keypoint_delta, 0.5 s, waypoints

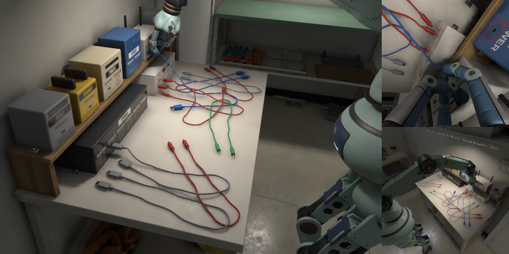R -100 416 1146, -30 95 8, -92 -31 24, 13, tips 0 29 102, 6 -1 144, -8 0 145. Base. Camera 565, 2 54 84, 100 -4 0

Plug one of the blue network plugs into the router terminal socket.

R496504501504502500494498501t500500500i497513502m507512500 B500500500
